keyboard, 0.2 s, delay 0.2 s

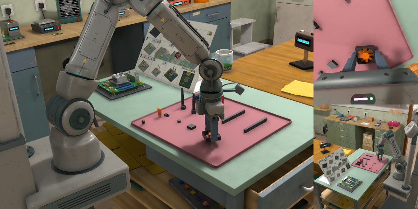R 141 589 1060, 0 100 0, 17 0 -99, 46. Base. Camera 626, -2 41 91, 100 6 0

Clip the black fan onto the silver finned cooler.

> a21 r20 w32 q1 x10
